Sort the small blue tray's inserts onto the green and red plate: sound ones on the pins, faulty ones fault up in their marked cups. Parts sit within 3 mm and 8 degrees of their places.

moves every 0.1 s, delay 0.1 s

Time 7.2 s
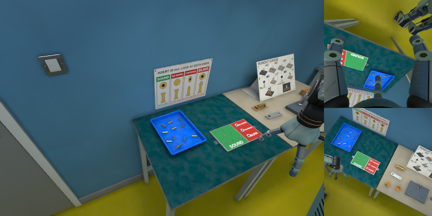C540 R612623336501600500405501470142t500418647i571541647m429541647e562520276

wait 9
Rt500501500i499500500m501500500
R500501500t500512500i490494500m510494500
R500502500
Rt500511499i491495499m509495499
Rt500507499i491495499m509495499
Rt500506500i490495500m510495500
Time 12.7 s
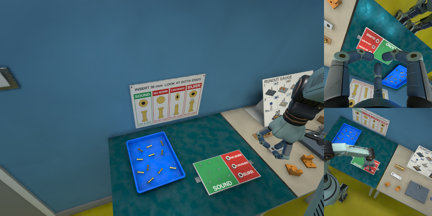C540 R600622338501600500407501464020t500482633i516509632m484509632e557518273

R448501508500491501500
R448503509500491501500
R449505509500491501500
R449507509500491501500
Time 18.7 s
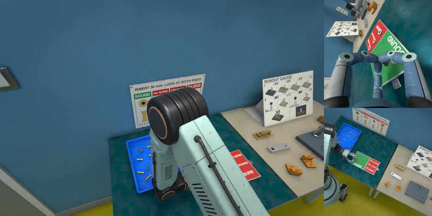C540 R558669338587535535468594486005t500490632i509505631m491505631e509560313

R503501498
hold
hold
R498503501
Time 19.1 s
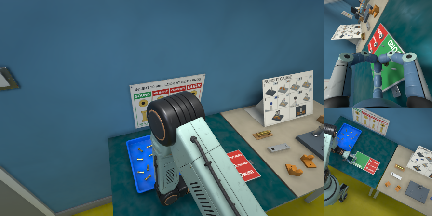C540 R560670337588531536471595489005t500490632i509505631m491505631e508563314

R496505503
R495506503
R496506503i494495496
R498504502
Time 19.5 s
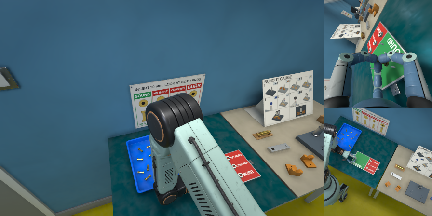C540 R559671337588531536471595489005t500490632i509505631m491505631e507565315

hold
hold
R499502500
R499504500
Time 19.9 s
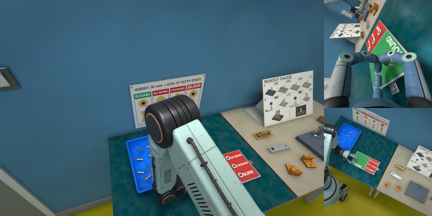C540 R558672338588531536471595488005t500490632i509505631m491505631e507566315

R500505501
R500505501
R500504500
R500503499
